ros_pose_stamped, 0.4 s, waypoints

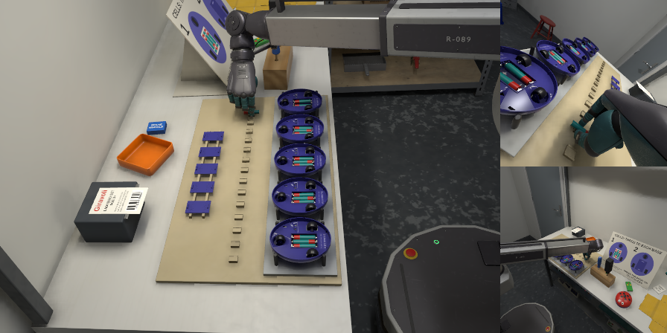R 701 -207 27, -1 0 -100, 0 100 0, 0, tips 15 38 121, 16 59 122, 6 33 79, -8 29 72, -17 31 63. Base. Camera 546 790 778, 13 -71 -69, -99 -8 -10
pose: {position: {x: 0.7012, y: -0.2067, z: 0.0267}, orientation: {x: 0.000, y: -1.000, z: 0.002, w: 0.003}}
gripper: {position: 0.0000}
thumb: {thumb_x: 0.0155, thumb_y: 0.0376, thumb_z: 0.1214}
index: {index_x: 0.0164, index_y: 0.0595, index_z: 0.1218}
middle: {middle_x: 0.0063, middle_y: 0.0327, middle_z: 0.0793}
ring: {ring_x: -0.0082, ring_y: 0.0295, ring_z: 0.0716}
little: {little_x: -0.0167, little_y: 0.0305, little_z: 0.0627}
base: {forward: 0.0000, left: 0.0000, turn_left: 0.000}

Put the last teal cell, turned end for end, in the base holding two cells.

pose: {position: {x: 0.7021, y: -0.2053, z: 0.0415}, orientation: {x: -0.053, y: -0.999, z: 0.002, w: 0.003}}
thumb: {thumb_x: 0.0161, thumb_y: 0.0437, thumb_z: 0.1192}
index: {index_x: 0.0163, index_y: 0.0539, index_z: 0.1199}
middle: {middle_x: 0.0073, middle_y: 0.0326, middle_z: 0.0750}
ring: {ring_x: -0.0081, ring_y: 0.0291, ring_z: 0.0666}
little: {little_x: -0.0166, little_y: 0.0314, little_z: 0.0608}
base: {forward: -0.0001, left: 0.0001, turn_left: 0.000}
